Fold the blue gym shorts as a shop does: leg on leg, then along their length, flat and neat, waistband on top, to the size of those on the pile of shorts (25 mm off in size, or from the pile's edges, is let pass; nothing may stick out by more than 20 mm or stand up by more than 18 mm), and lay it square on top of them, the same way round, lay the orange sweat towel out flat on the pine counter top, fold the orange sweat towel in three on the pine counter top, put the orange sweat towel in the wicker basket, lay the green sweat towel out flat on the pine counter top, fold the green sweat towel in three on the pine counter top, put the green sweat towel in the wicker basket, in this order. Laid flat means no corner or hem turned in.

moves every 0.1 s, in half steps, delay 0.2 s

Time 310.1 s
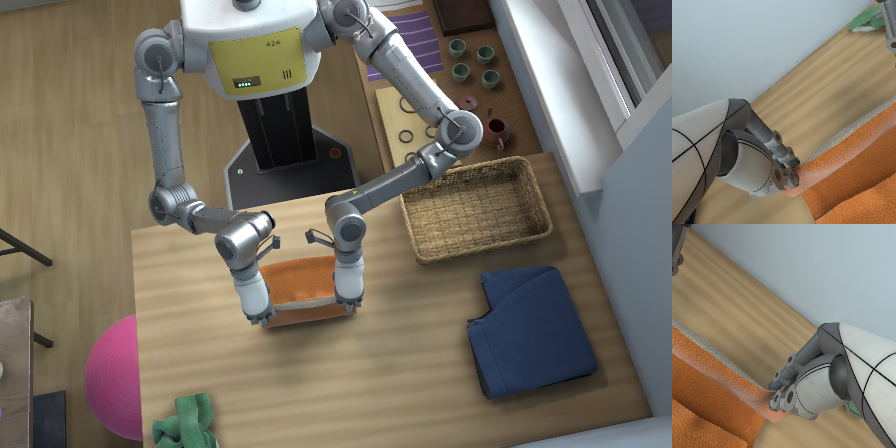C568 R438851333502600498522497402000t517542636i526559637m507558637r488552631e374847407 L485851340498600497493502600001t517459635i526443637m506440637r489448631e555798422

R493502536t503521493 L491502537500500500500t502480493
R493504536500500500500t503521493 L493504536t502480493e508504509
R493506536t503521493 L493508536500500500500t502480493e508504509
R493512536t503521492 L493512536t502480493e506508509
R493514534500500500500t502521492 L493514536t502480493
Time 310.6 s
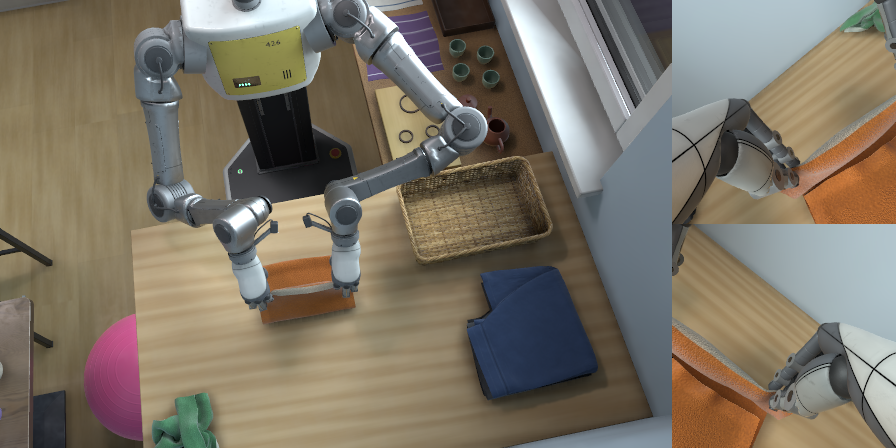C568 R436851343503600497522497402000t517542636i526559637m507558637r488552631e371851411 L484851350498600496494504600001t517459635i526443637m506440637r489448631e559800426

R493516534t502521492 L493516534500500500500t502480493
R495518534498500500500t503521493 L493518534t502480493
R494522532t503521493 L494522532t502480493
R494524532t503521493 L494522532498500500500t502480493
R494524530t503521492 L494524530t502480493
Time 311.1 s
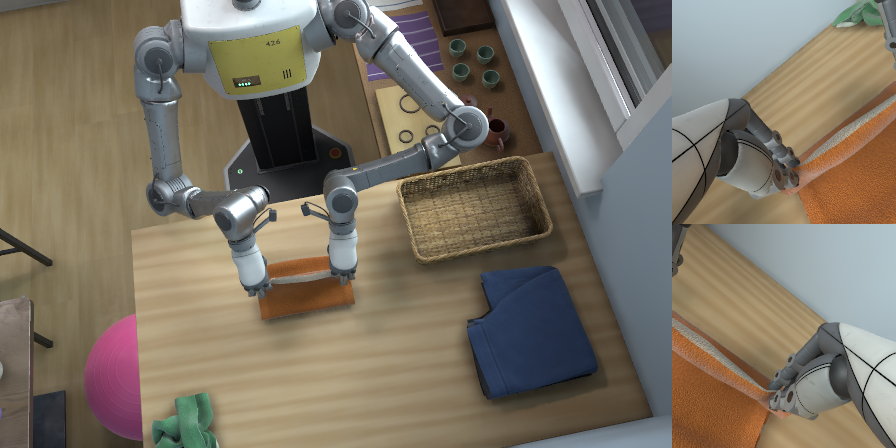C568 R435856352503600496521495402000t517542636i526559637m507558637r488552631e367857419 L482856359498600496494504600001t517459635i526443637m506440637r489448631e561804429

R494524530t502521492 L494526530t502480493
R496526527t502521492 L494526528t502480493
R495526526t503521493 L493526526t502480493
R495526526500500498500t503521493 L495526526t502480493e499514506
R495526524t503521493 L497526523t502480493
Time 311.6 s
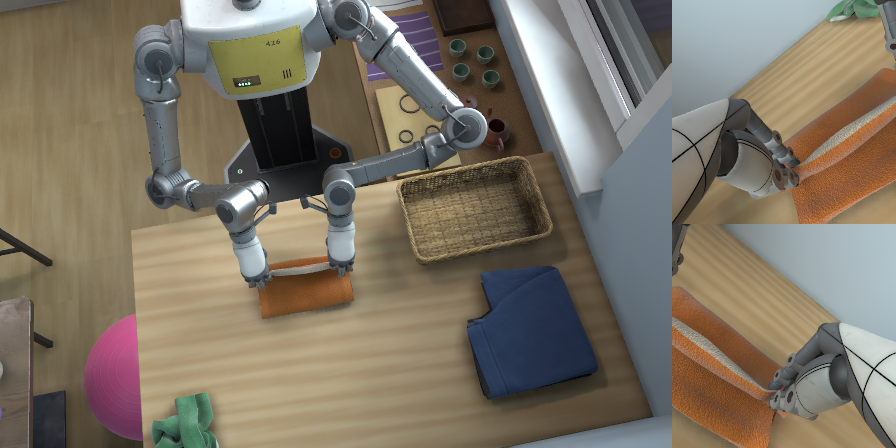C568 R434863359503600496521496402000t517542636i526559637m507558637r488552631e365861426 L481863366498600495494505600001t517459635i526443637m506440637r489448631e561809432

R497526523t503521493 L496524521t502480493
R496524521t503521493 L496524521t502480493
R495522517498500500500t503521492 L496522519498500498500t502480493
R498512511t502521492 L497512513t502480493
Rt502521492 L497504505500500500500t502480493
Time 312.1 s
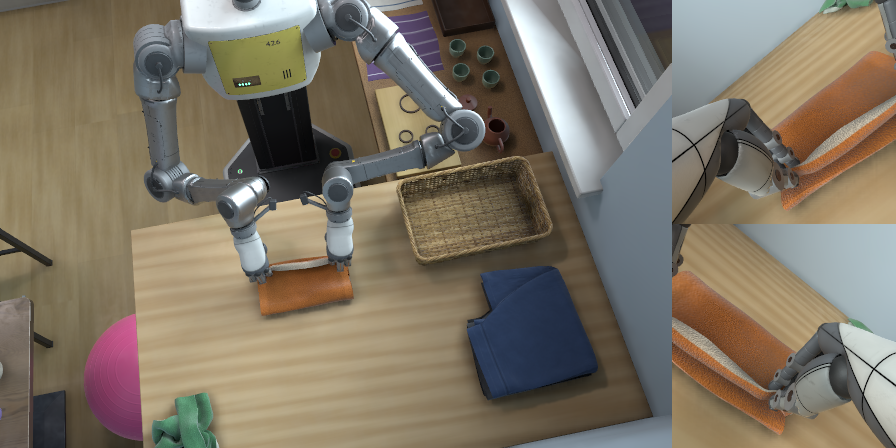C568 R433870365503600496521495402000t517542636i526559637m507558637r488552631e362865433 L480870372498600495494505600001t517459635i526443637m506440637r489448631e561814435

Rt503521493 Lt502480493
Rt503521493 Lt502480493
R498498502t503521493 L500498502t502480493
R498498502t503521493 Lt502480493
R500498498t503521492 L500498498t502480493
R500498492t503521492 L500498492t502480493
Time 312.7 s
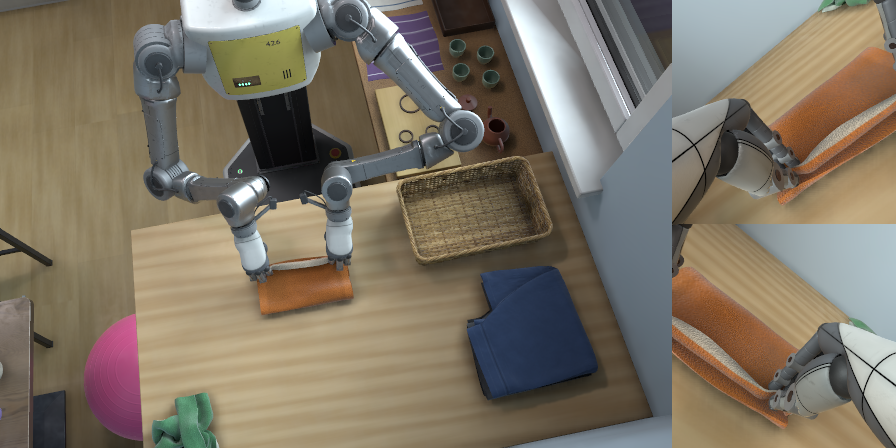C568 R433871365503600495521494402000t517542636i526559637m507558637r488552631e362865435 L480871372498600494494505600001t517459635i526443637m506440637r489448631e561816436

R501498487t502521492 L501498487t502480493
R503500483t503521493 L503498485t502480493
R503500485t503521493 L501498485t502480493
R502498489t502521493e499492486 L500500490t502480493
R500498498500500500500t502515494i498489496m500495496r500503500 L500498498500500500500t502486495i497509497m500505497r500498500
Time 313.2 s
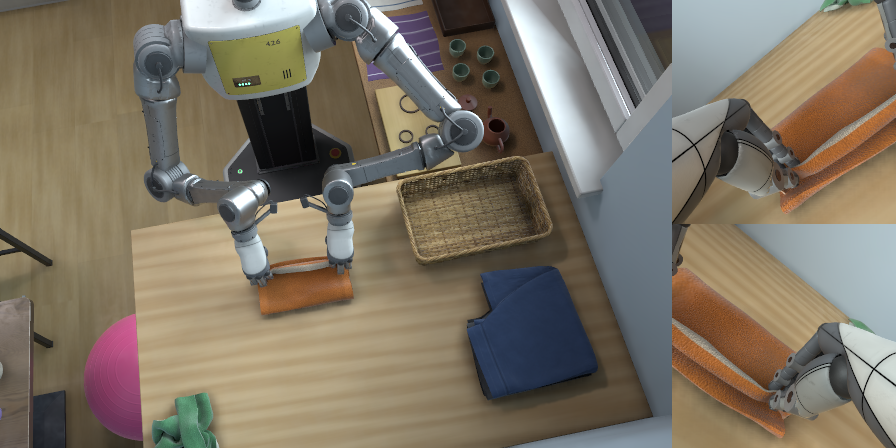C568 R433871362503600495521495402000t517542636i526559637m507558637r488552631e363864433 L481871369498600495494505600001t517459635i526443637m506440637r489448631e561815435

R499498504502500500500t501509497i498493497m500496497 L499498504502500500500t501492497i498504498m500504498r500496500
R498498509t500500498i499502499m500501498r500508500 L500498508t500500499i499497499m500499499r500492500
R498498509502500502500t501503499i499498499m499498499r500504500 L500498508502500500500t501497499i500497500m500502499r500495500
R498500509504500501500t500499499i499500498m499501499r500506500 L500498508502500502500t500499499i500492500m500499499r500494500
R498498509t500500499r500502500 L497498507504500501500t500498499i500498498m500501499r500498500
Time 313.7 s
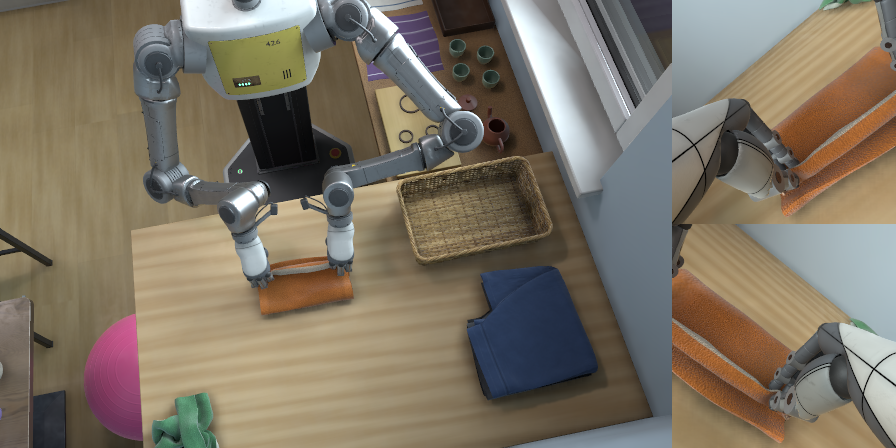C568 R433871362503600496521496402002t517541635i525560636m507559636r488557631e362864432 L481871369498600496494504600004t517460635i525441637m506439636r489443631e561815435

R498498509502500502500t500497499i499504498m500505499r500505500 L497498507t500503499i499496497m500497499r500495500
R497498507502500502500t500499499i499501498m500502499r500502500 L498498509502500500500t500501500i500501499m500499500r500498500
R497498507504500499500t499496500i499505499m500504500r500504500 L500498508502500500500t499505500i500497500m500496500r500495500
R498498509504500499500i500503501r500503500 L500498508504500499500
R498498509t499494501i501506502m500506501r500507500 L500496508t499507500i500495500m500493500r500494500
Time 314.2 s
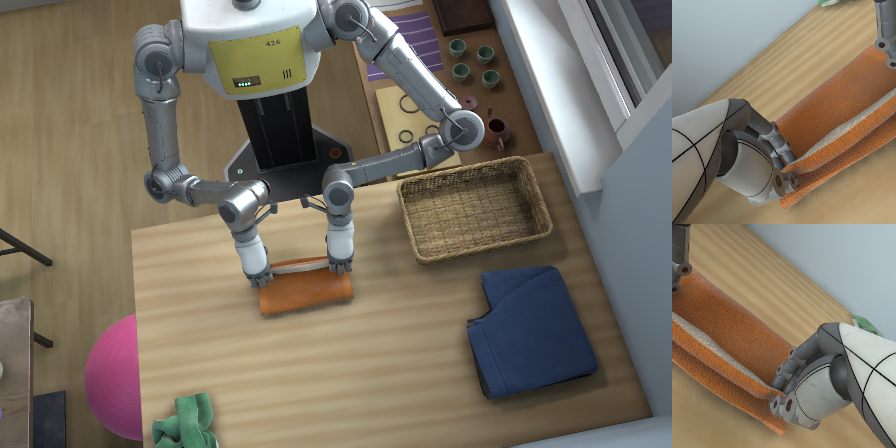C568 R433871364502600500521499402007t517539634i524562634m506563635r488562631e363864432 L480871371498600499494501600008t517461634i525436635m507437635r489437631e561814435

R497498507502500502500t499497500i501503501m500503500r500504500 L498496509502500500500t500502500i500499500m500498500r500498500
R497498507t499495500i500505500m500506500r500506500 L498498509504500501500t499504500i500497500m500496500r500496500
R497496507502500502500t500499500i500501500m500501500r500501500 L499498506t500502500r500498500e501490496
R498498509504500501500t499496500i500503500m500504500r500503500 L499496506502500500500t499505500i500495500m500495500r500495500
R498498509t499494500i500505500m500505500r500505500 L499496506502500500500t499507500i500492500m500492500r500493500
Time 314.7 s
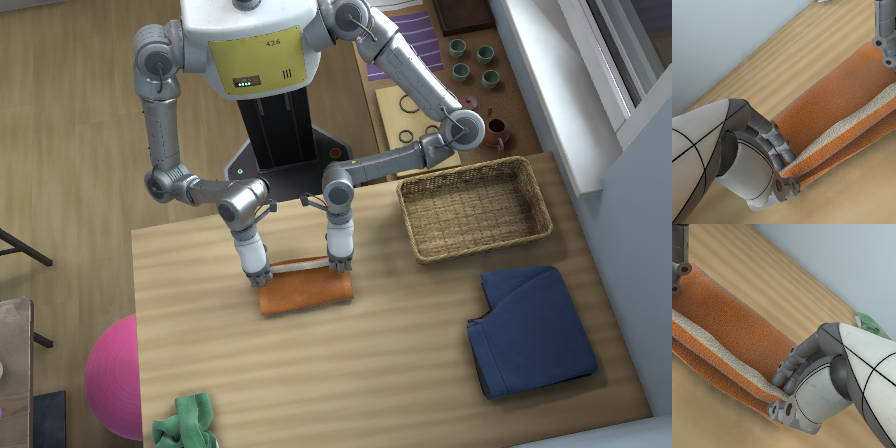C568 R433871366502600502521501402019t516533634i525569635m506569635r488569631e363864432 L480871373497600502494498600018t516467634i525432635m507432635r489431631e561814435

Rt499491500i500509500m500509500r500509500 L499498506t498510500i500490500m500490500r500490500
Rt498490500i500511500m500511500r500511500 Lt498511500i500489500m500489500r500489500
Rt498490500i500510500m500510500r500510500 Li500492500m500492500r500491500
Lt499505500r500495500
hold
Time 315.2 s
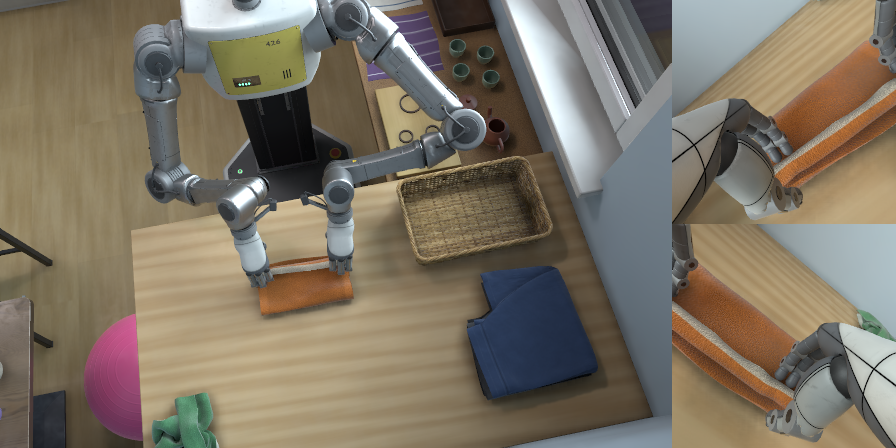C568 R432871367501600504521503402040t514523634i525579635m506579635r488580631e363864432 L480870374497600503494497600043t514479634i525420635m507419635r489419631e562813434

Rt500499500
hold
hold
hold
hold
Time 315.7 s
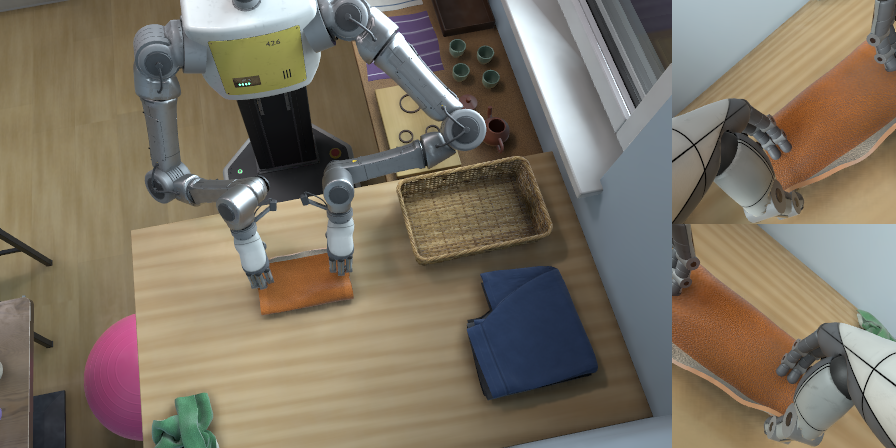C568 R432871367501600504521503402049t513518634i525583635m506584635r488584631e363864432 L480870374497600503494497600049t513482634i525417635m507416635r489416631e562813434

hold
Rt500501500 Lt500498500
Rt500502500r500497500 L498500502t500497500r500503500
R499500504t500506499i500498500m500498500r500494500 L499502504t501493499i500502500m500501500r500506500
R499502504t500502500i500499500r500499500 L497504505t500498500i500501500r500501500
R499504504t501504500i500496500m500495500r500497500 Lt501497500i500504500m500505500r500502500
Rt501503500i500495500m500495500r500497500 L499502504t500498500i500504500m500505500r500503500
R499502504t501504500m500495500r500495500 L499502504t501497500m500505500r500505500
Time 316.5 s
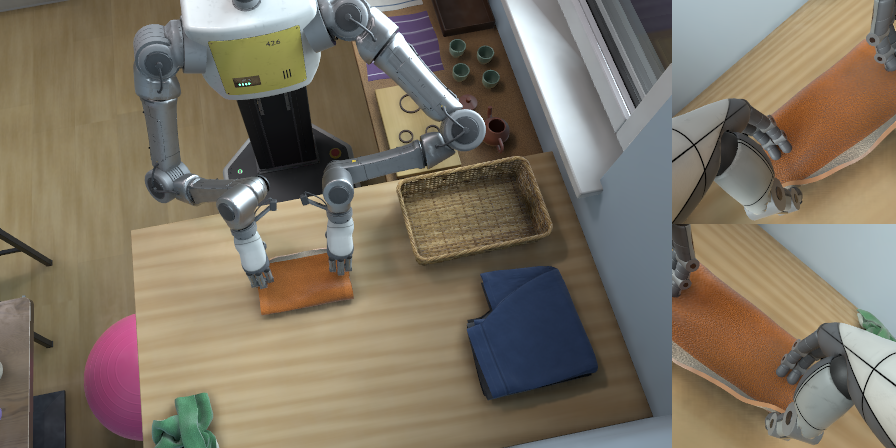C568 R432871367501600504521503402044t514522634i525582635m506582635r488581631e363864432 L480871374497600503494497600043t514477634i525418635m507417635r489419631e561813435

R501502504t501504500i500496500m500495500r500495500 L499502504t501497500i500504500m500505500r500505500
R501502504i500496500m500495500r500495500 L499502504t500497500i500504500m500505500r500505500
R499502504t501503500i500496500m500495500r500496500 Lt500497500m500505500r500505500
Rt501504500i500496500m500495500r500495500 L497500505t501497500i500504500m500505500r500505500
Ri500496500m500495500 Lt501497500i500504500m500505500r500504500
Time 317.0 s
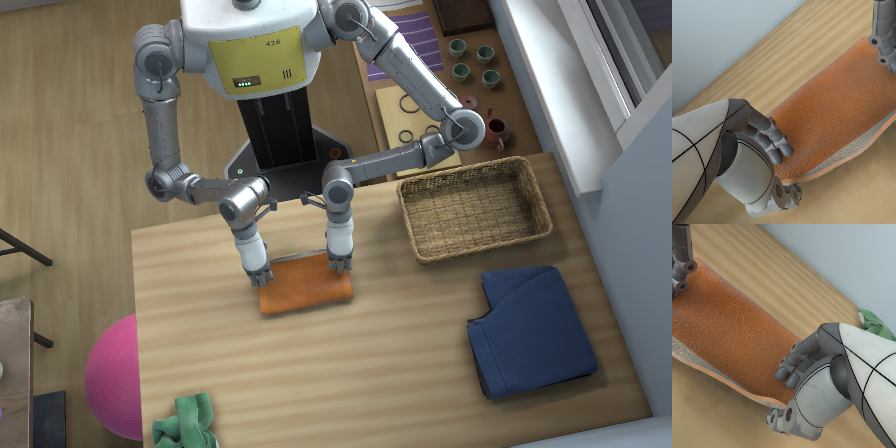C568 R432872368501600504521503402031t515527634i525575635m506573635r488573631e363865433 L480872375497600503494497600031t515473634i525425635m507426635r489427631e561814435

R499498504t501504500i500496500m500495500r500495500 L499498504t501497500m500505500r500504500
Rt501504500i500496500m500496500 L499498504t501497500i500504500m500505500r500504500
R499498504i500496500m500496500r500496500 Lt501497500i500504500m500505500r500504500
R499498504t501504500i500496500m500496500r500496500 L499498504t501497500m500504500r500504500
R499498504t501504500i500496500m500495500r500495500 L499498504t501495500i500504500m500504500r500504500
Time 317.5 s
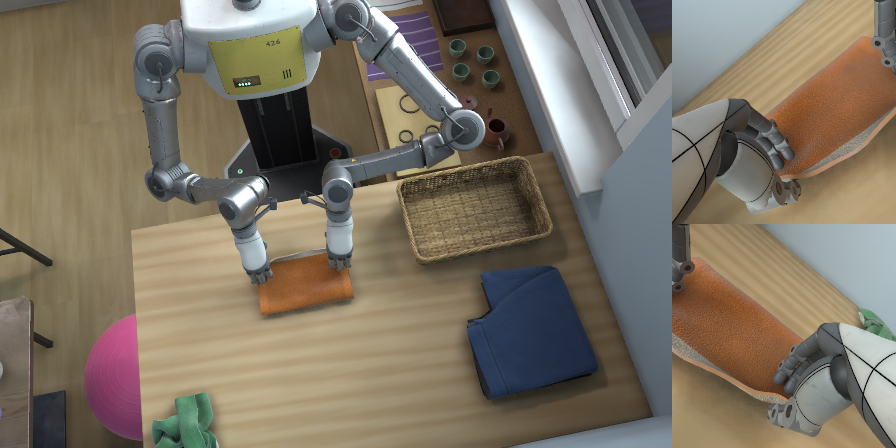C568 R432872368501600504521503402019t516532634i525569635m506567636r488567631e363865434 L480872375497600503494497600020t515469634i525430635m507434635r489433631e561814435

R499498504i500496500 L497498505i500504500m500504500r500504500
R499498504t501504500i500495500m500495500r500496500 L497498505m500505500r500504500
Rt501504500i500495500m500494500r500495500 Lt501496500i500504500m500506499r500505500
R499498504i500495500r500495500 L499498504i500504500m500506499r500505500
Rt501504500i500495500m500494499r500494500 Lt501496500i500504500m500505500r500505500
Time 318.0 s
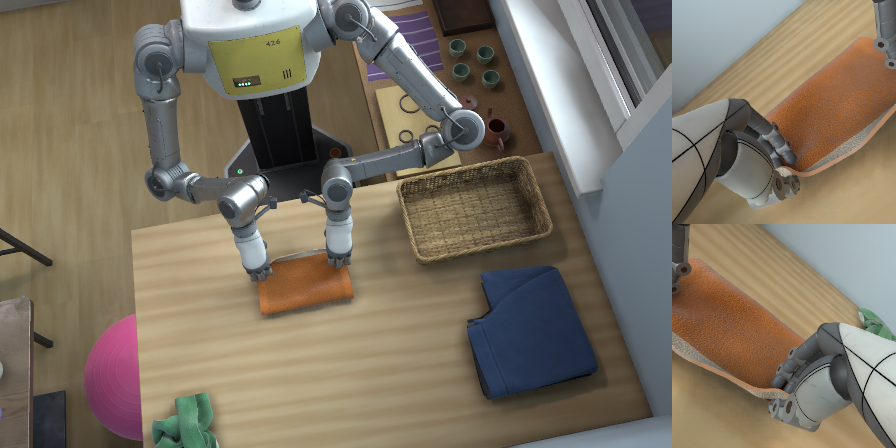C568 R432872369501600504521503402008t516537634i525563635m506561636r488561631e363865434 L480872376497600503494497600011t516464634i525435635m507439636r489439631e561814435

Rt501504500i500495500m500494499r500494500 Lt501496500i500505500m500505500r500505500
Ri500494500m500494499r500494500 Li500505500m500505500r500505500
Rt501506500i500494499 Lt501495500i500505500m500506499r500505500
Rt500503500i500494499m500497499 Lt501494500i500505500
Rt501510497i499494498m500496498 Lt501496500i500505500
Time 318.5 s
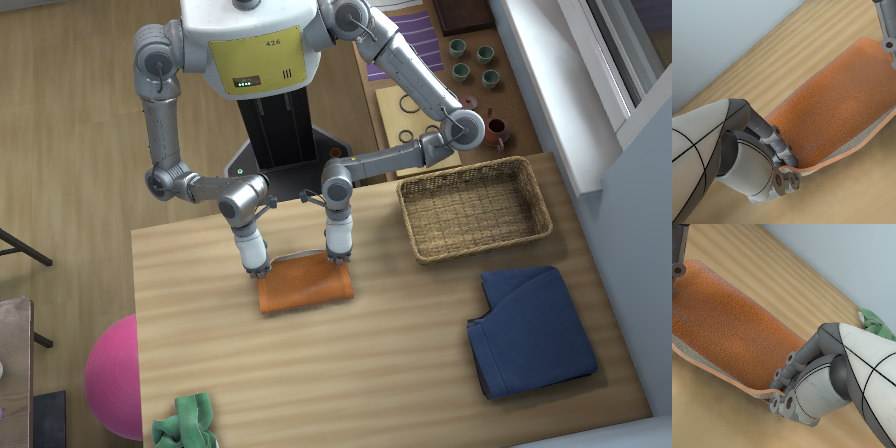C568 R432872369501600504521503402001t516538635i526557636m506555637r488552632e363865434 L480872376497600503494497600002t516462635i525442636m507444637r489447632e561815435

Rt502516495i497491497m500493497 Lt501497499i499505499m499503498
Rt502520493i497490496m500492496 Lt501491497m499506497
Rt502520493 Lt502485496i498505498m499508497
Rt502520493 Lt503479494i498507497m499509496
Rt502519493 Lt502479494
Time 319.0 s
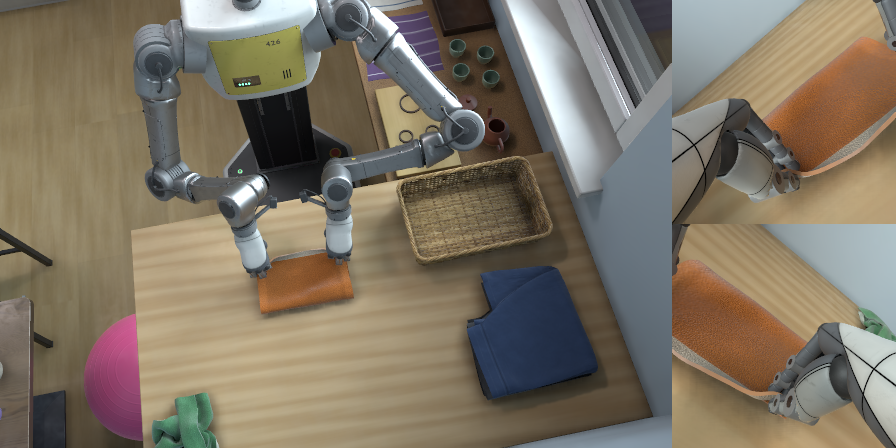C568 R432872369501600504521503402000t517539635i525554636m507555637r488551632e363865434 L480872376497600503494497600000t516462635i525446635m507445637r489449631e561815435

Rt502519494 Lt502480494
R500490498t502519494 L500490498t502480493
R500476492t502519494 L502478491t502480493
R503464483t502519493 L503466483t502481493
R503458477t502519493 L503458477t502481493
R504458471t502519493 L504456473t502481493
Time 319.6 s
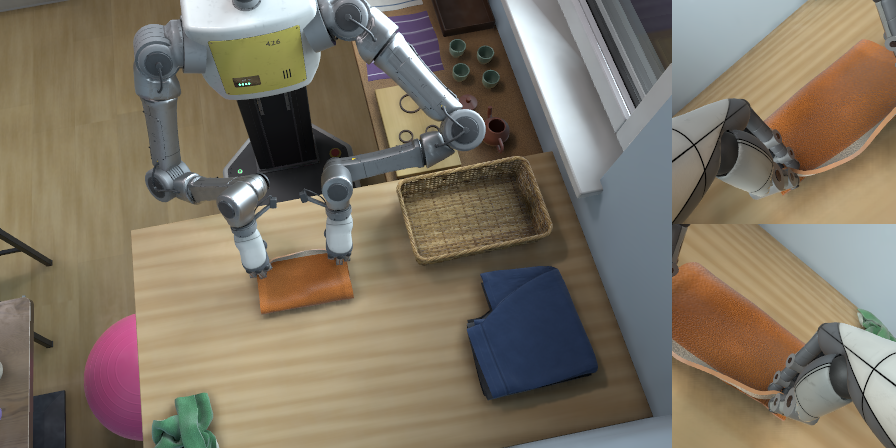C568 R432870368501600504521503402000t517540635i526555636m508555637r488551632e363864433 L480870375497600503494497600000t517460636i525445636m506444638r489449631e562813435

R503458467t502519494 L506456468t502481494e498462480
R504460462t502519494 L504460462t502480494i498508497
R506464460t502519494 L506464458t502480494
R507468456t502519493 L507468454t502481493
R508472451t502519493 L508470451t502481493
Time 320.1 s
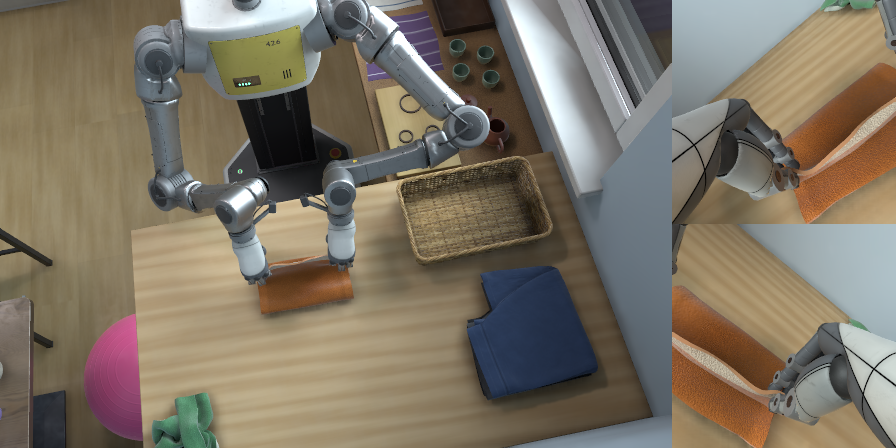C568 R434860360501600504522503402000t517540635i526555636m508555637r488551632e368859422 L481860367498600503494497600000t517460636i525446636m506445637r489449631e562805431

R508476451t502519493e510470461 L506476452t502480493i498509496
R509482453t502519494 L507480454t502480493
R505484456t502519494 L507484456t502480493
R504490462t502519494 L506490462t502480494
Rt502519493 Lt502480493
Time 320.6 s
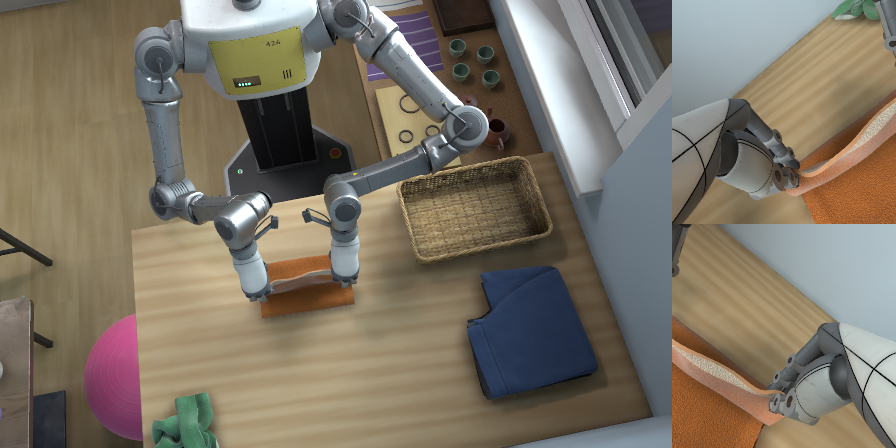C568 R436853347501600504522504402000t517540635i526555636m508555637r488551632e372852412 L483853354497600503494497600000t517460635i525446635m506444638r489449631e559800426

R499500504t502519493 L499500504t502480493
R496506521t502518493 L497506523t502481493e503502504
R494508530t502519494 L496510529t502481493
R494512532t502519494 L494512530t502481493
R494516532t502519494 L494514532t502481493
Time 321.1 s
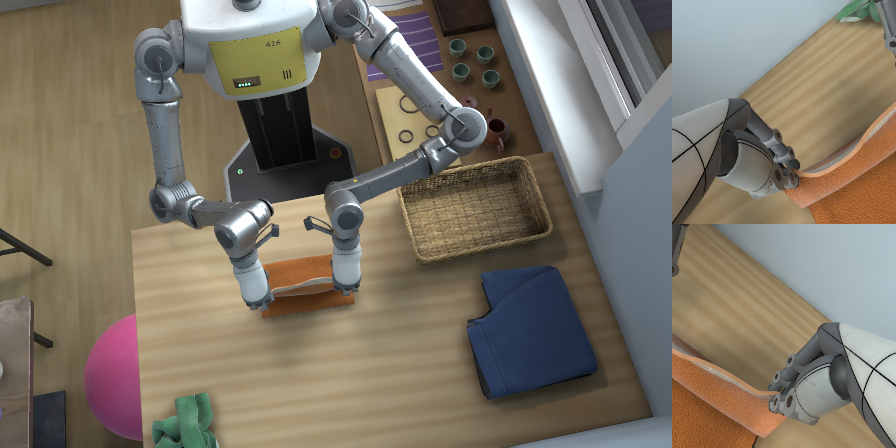C568 R437853343501600504522503402000t517540635i526555636m508555637r488551632e372851411 L484853351497600503494497600000t517460636i526446635m506444638r489449631e558799425

R492518532t502519493 L493518534t502481493
R493518534t502519493 L493520534t502480494
R493520534t502519493 L493520534t502480494
R495522534t502519494 L495522534502500500500t502480494
R494524530t502519494 L492524530t502481493
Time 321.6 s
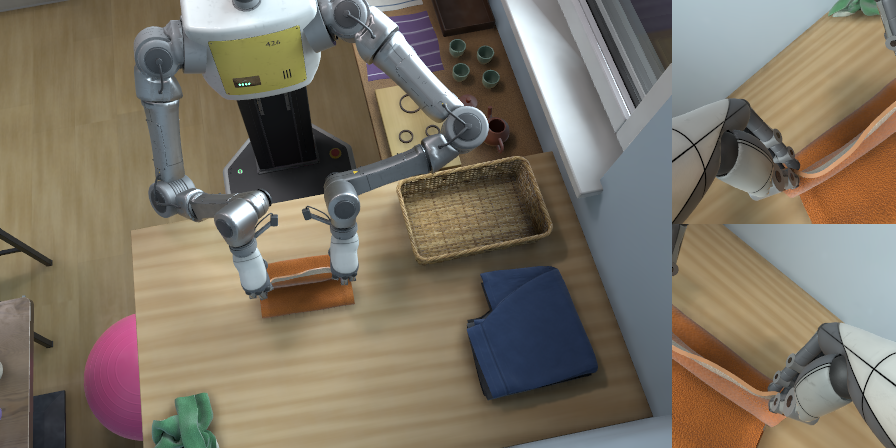C568 R435857351501600503521503402000t517540635i526555636m508555637r488551632e370856417 L483857359497600503494497600000t517460635i525446635m506444637r489449631e560803428

R494526530t502519494 L494526528t502481493i497509497
R494528528t502519493 L494526528t502481493
R495526526t502518493 L496526527t502481493e502514508
R496526521t502518493 L495526524t502480493
R496526519t502519494 L496524519t502480493
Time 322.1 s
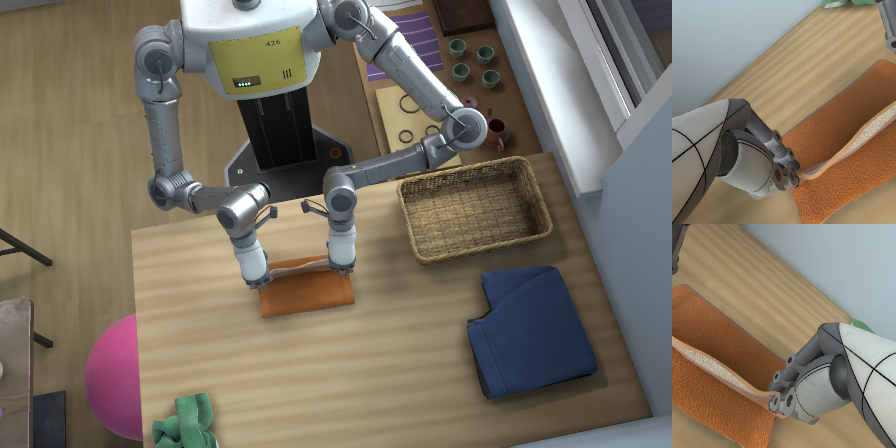C568 R434864359501600503521503402000t517540635i526555636m508555637r488551632e367860425 L481864366497600503494496600000t517460636i525446636m506444638r489449631e561808431

R495522517t502519494 L495524517t502480493
R495520515t502519494 L497520515t502480493
R498514511t502519493 L498512509t502480493
Rt502519493 L499504504t502480493
R498500502t502519493 Lt502480493
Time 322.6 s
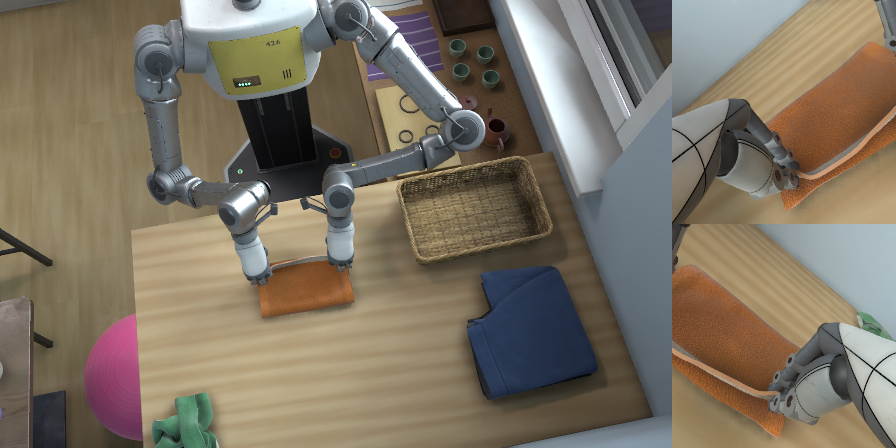C568 R433871364501600503521503402000t517540635i526555636m508555637r488551632e364864431 L480871372498600504494496600000t517460636i524447635m506444638r489449631e561813434

Rt502519494 Lt502480493
Rt502519494 Lt502480493
Rt502519494 Lt502480493
R499498504t502516494i498493497m499494496r500501500 L499500504t502483494i499506497m500507496r500498500
R497498507t501511497i498497499m499497498r500503500e493496497 L497500507498500500500t501488497i500502499m500504497r500497500
R498498509t501504498i499502499m499502498r500507500 L498498509t501495499i500497500m500499498r500494500
R498498509t500501500i500507501m499503499r500505500 L498498511t500499499i500494500m500497498r500495500
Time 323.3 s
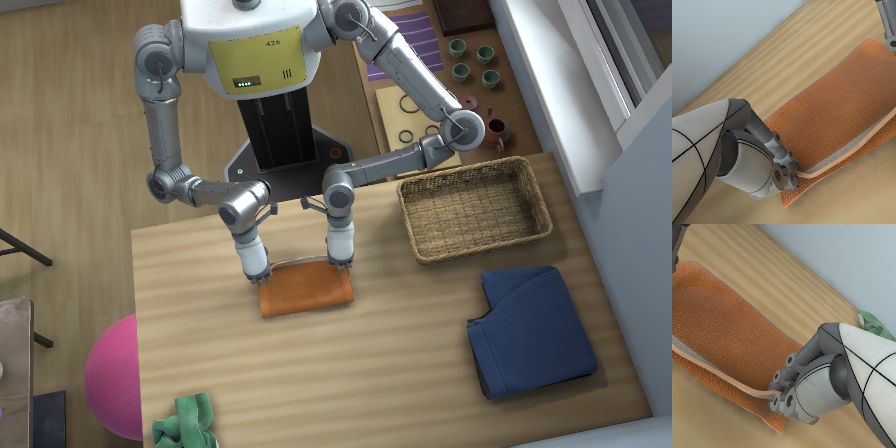C568 R433872365501600504521503402000t517540635i526555636m508556637r488552632e364864432 L480872372498600503494496600000t517460635i525446636m507444637r489448631e561813434

R498498509t500502499i500504499m499503498r500506500 L500498510t500498499i499496500r500495500
R498498509t500501500i500504499m499503499r500504500 L500498508t500500499i499496499m500499498r500496500
R498498511498500498500t500499499m500503499r500505500 L498498509498500498500t500500499m500499498r500497500
R498500511t500497499i500502500m500503500 L498498511t500502499i500497499m500498498r500497500
R496500509t499496500i500502501m500503501r500504500 L498498511t500503499i501498500m500496499r500496500
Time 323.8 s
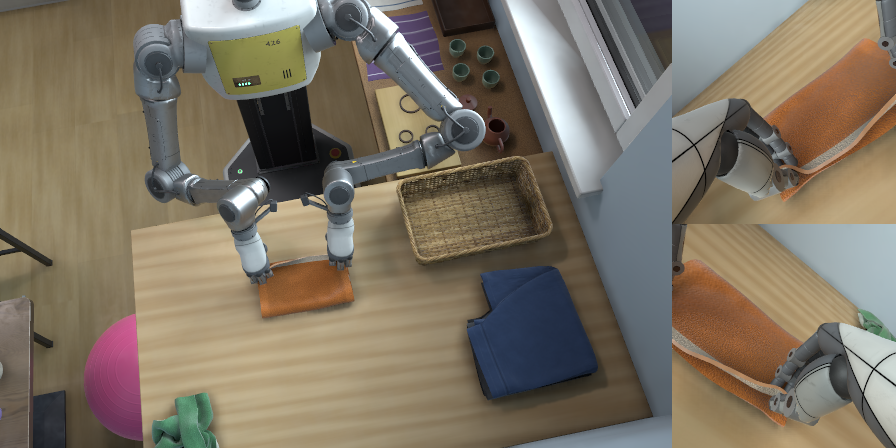C568 R432872367501600503521503402003t517541635i525561635m506561635r488560631e363864432 L480872374497600503494497600002t517458635i524440635m507440635r489441631e561814435

R496498509i500502500 L498500511t499504500i501498500m500497500
R498498509t499496500i500504500m500504500r500504500 L498500509t499505501i500496501m500496502r500495500
R498498509498500500500r500504500 L500498508t499504501
R498498509 L500498510498500500500t499505501i500495501m500495501r500495500
R498500511t500498500 L498498511t499504500i500496500
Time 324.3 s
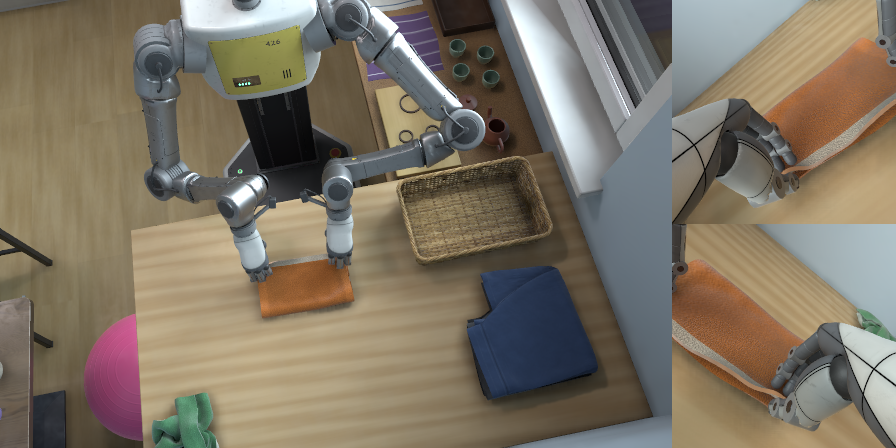C568 R432872369502600502521502402013t516536634i525565635m506565635r488565631e362865434 L480872376498600502494498600011t516463634i525436635m507435635r489435631e562815436

R498500511t499496500i500503500m500504500r500503500 L498498511i500498500m500498500
R498498509i500503500 L498498509i500499500
R498498509t499496500i500504500m500504500r500504500 L498500509t500502500i500499500m500498500r500498500
R498498509498500498500t499495500i500506500m500505500r500506500 L498500509t499505500i500495500m500495500r500495500
R497492507496498499500t499492500i500508500m500508500r500508500 L498494509496500499500t499508500i500492500m500492500r500491500
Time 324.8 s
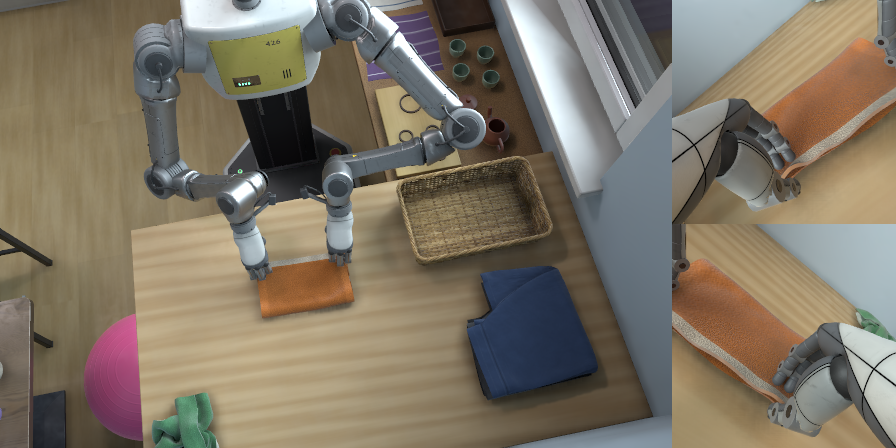C568 R431872371502600502521501402023t515531634i525570635m506570635r488570631e362866436 L480872378498600501494499600020t516468634i525431636m507431636r489431631e562816437

R499486504496498499500t498490500i500510500m500510500r500510500 L499484504494500499500t498510500i500489500m500490500r500489500
R500478502493498497500t498489500i500511500m500511500r500511500 L498476500492498500500t498511500i500489500m500489500r500489500
R500468500489498498500t498489500i500511500m500511500r500511500 L496468499490498500500t498511500i500489500m500488500r500489500e501490494
R500468500489498498500t499491500i500509500m500509500r501509500 L496468501489498498500t498510500i500490500m500490500r500490500
R500474502491498498500 L496474501491500498500
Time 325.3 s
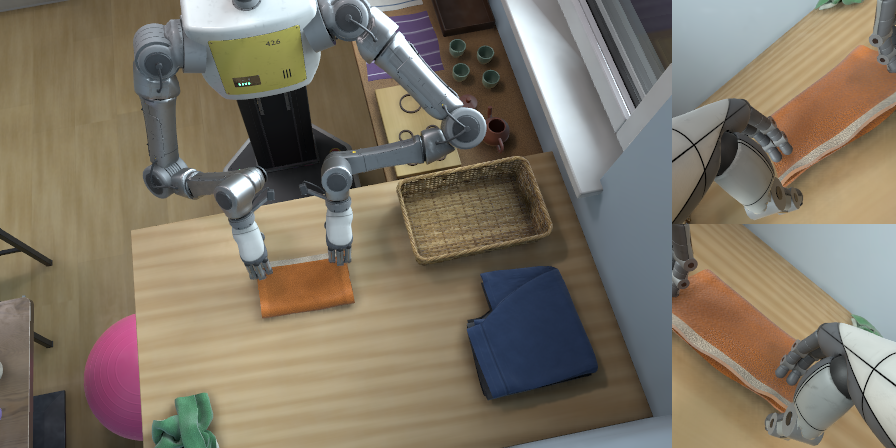C568 R432868371503600497523496403047t513519634i525582635m506583635r488583631e361866437 L480868379498600496493504600045t514480635i525418636m507419636r489418631e563816438

R500484502494498499500r500502500 L496484501494500499500r500497500
L498492500
hold
R498498500
hold
R498498502
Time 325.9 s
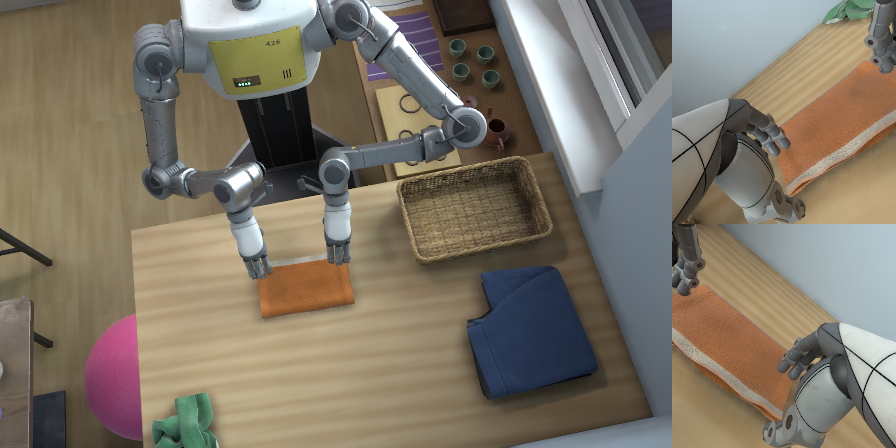C568 R432864371504600491524491403061t512512634i525589635m506590635r488590632e360865436 L479864378499600490493510599061t512488635i525410636m507411636r489410631e563814437

Re488492490
R500498502e458470464
Re432446437
Re425430424
Re429422423
Re437414425
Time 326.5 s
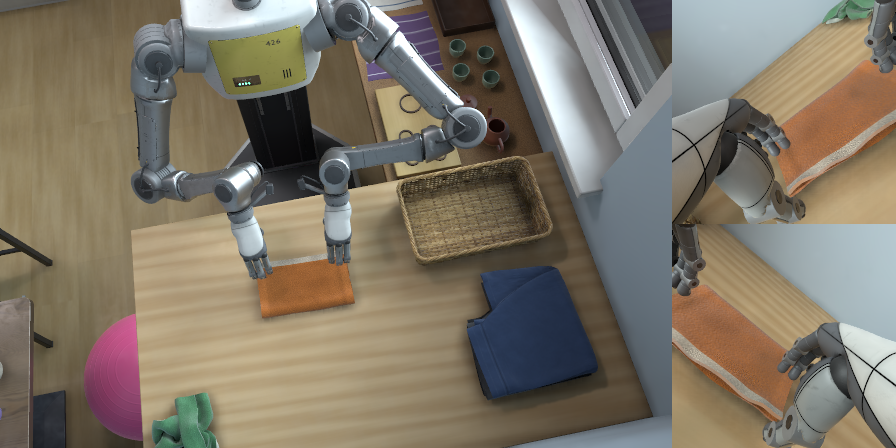C568 R432864371504600491524490403061t512512634i525589635m506590635r488590632e353859429 L479864378499600490493510599061t512488635i525410636m507411636r489410631e563814437

Re448408427
R500498502502498498500e457402429
Re466398434
Re478408445
R498496502
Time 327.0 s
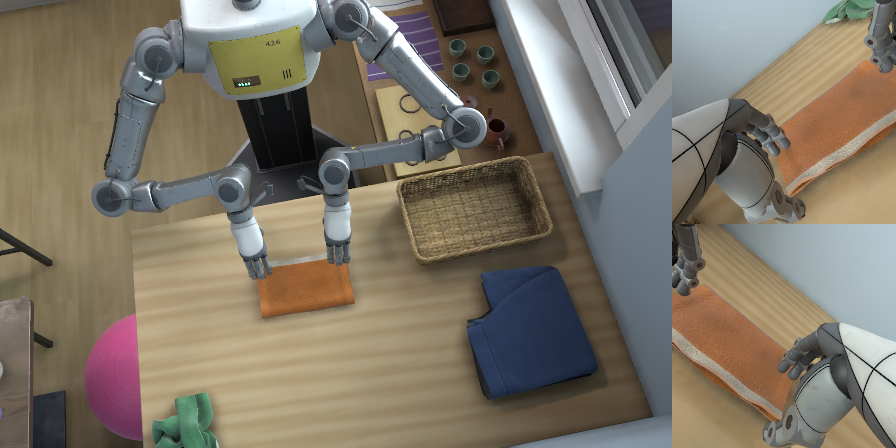C568 R432864371504599491524490404061t512512634i525589635m506590635r488590632e338837409 L479864378499600490493510599061t512488635i525410636m507411636r489410631e563815437

Re498482490
hold
hold
hold
R498506502498502500500 L500506502
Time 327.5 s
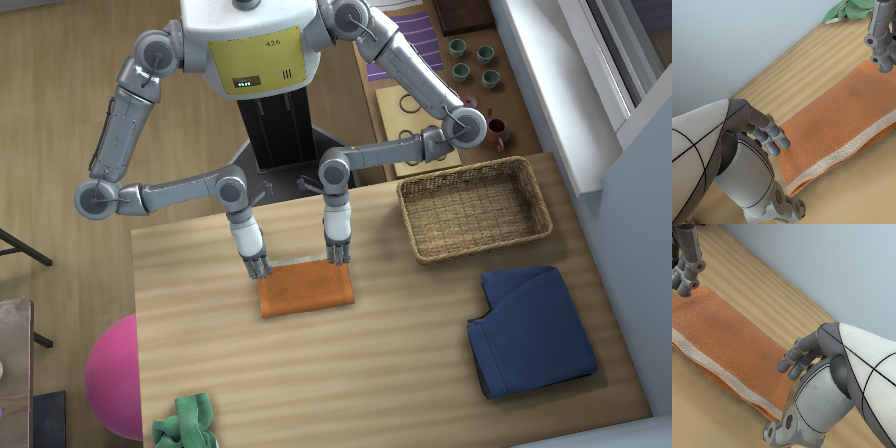C568 R432864371505600491525490404061t512512634i525589635m506590635r488590632e335824402 L479864378499600490493510599061t512488635i525410636m507411636r489410631e563815437

R498514502 L501514504498500500500
R499524504496500499500 L499522506496500501500
R497530505496500499500 L499530506494500499500
R497534505496502499500 L499534506494502499500
R497534505494502499500e499518515 L501534504494502499500e499518513
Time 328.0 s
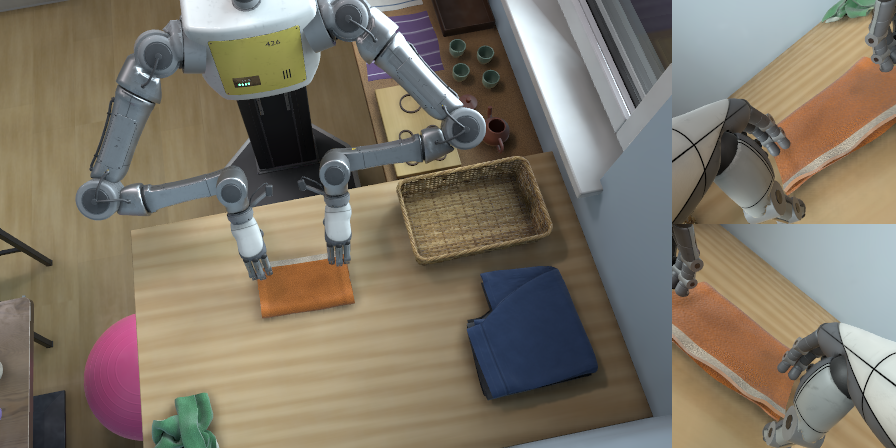C568 R432868371505599489524488404061t512512634i525589635m506590635r488590632e334828404 L479868379498599489493511599061t512488635i525410636m507410636r489410631e562818439

R499526504494502499500 L501528504
R501518504 L501518504496500501500
R500510502 L499508504498500500500
hold
R498498502500500498500 L500500502
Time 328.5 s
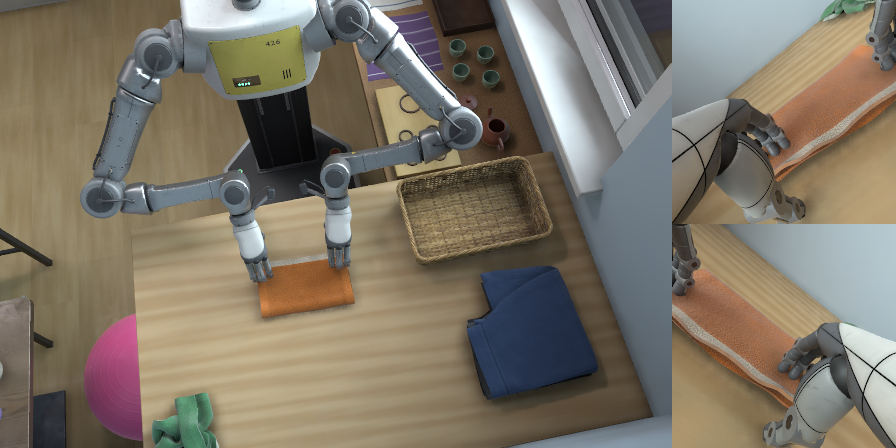C568 R431875372505599486522485404061t512512634i525589635m506590635r488590632e334831407 L479875379499599485494515599061t512488635i525410636m507410636r489410631e562822442

Lt500500499
hold
Rm500500501
R500502500 L500500502
hold
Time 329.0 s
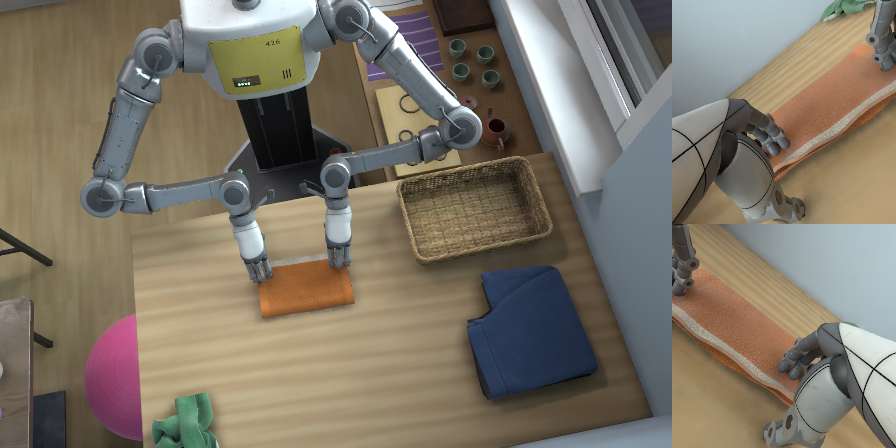C568 R431875372506599485522484404061t512512634i525590635m506590635r488590632e334832408 L479875379499599484494516599061t512488634i525410636m507410636r489410631e562822442

R500504502 L500502500m499500499
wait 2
R500504500t500502500i500498500m500498500r500498500 Lt500498501i500501500m500502501r500502500
Rt500504500m500498499r500495500 L500502498t500497501m500500501r500504500
R502502498t500509500i499496500m500497499r500494500 Lt500492500i500504500m500501500r500505500
R501502496t501515499i499493500m500496499 L499502496t501486499i500506500m500502500
R501502494t501514499i499493500m500496500r500497500 L501502494t501487498i500506499m500503499
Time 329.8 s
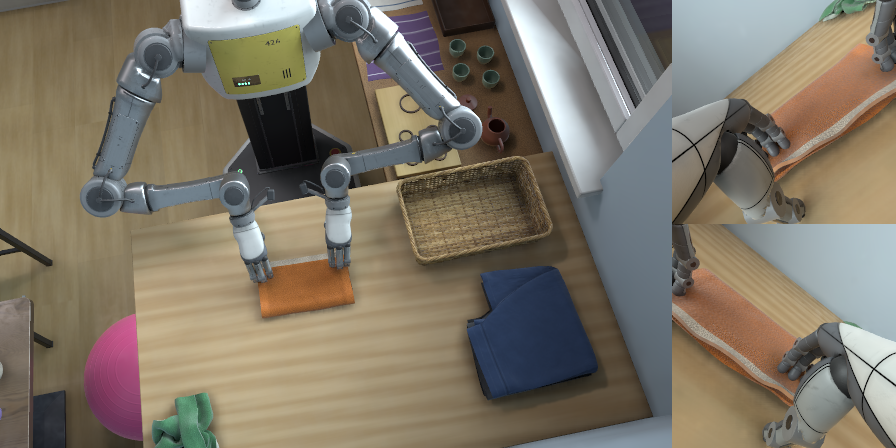C568 R431875372506599486522485404060t512512634i525588635m506588635r488587632e334832407 L479875379499599485494515599061t512488634i525411636m506411635r489412631e562822442

R501500496t501514498i500490499m500494500r500496500 L501500494t501485498i499509499m500506500r500504500
R502498498t500508499m500494500r500494500 Lt500491499i499508499m500506500r500506500
R500500498t500506499i500492499m500494500r500493500 L500498498t500490499i499509499m500506500r500506500
R499502496t499492502i500500501m500500501r500499500 L500500498t499507502i501500501m500500501r500502500
R499502496m500499501 L499500496i501500501m500502501r500501500
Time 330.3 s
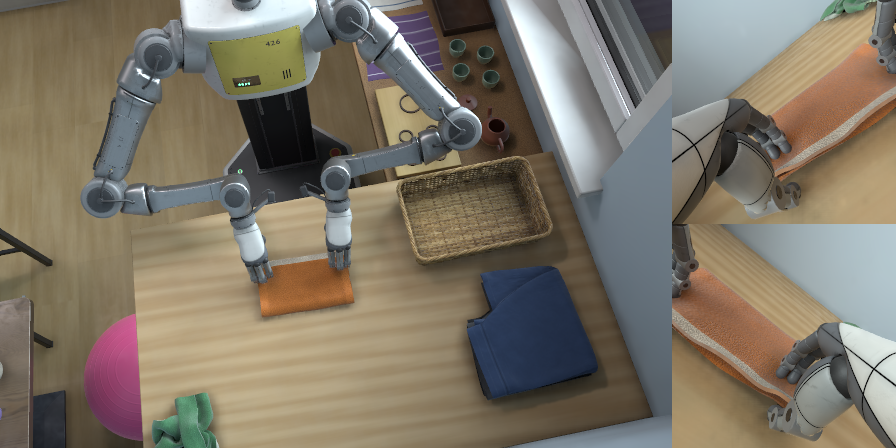C568 R432875370506599485522484404032t516531633i525578635m506581635r488580632e334832407 L480875377499599484494516599034t515469632i524420635m506418635r489419631e562822441

R501500496t499498501i500499500r500498500 L499500496t499504501m500500501r500503500
R501502496t501508499i500496499m500498500r500495500 L499500496t500493499i500503500m500502500r500504500
R501502494t501513498i500494499m500498500r500494500 L499502494t500498500i500503500m500502500r500503500
R501502496t501515496i500492498m500497499 L501502494t500500501i500504500m500505500r500503500
R501502496t501513496i499492498m500497499r500497500 L501500496t500501501i500504500r500504500
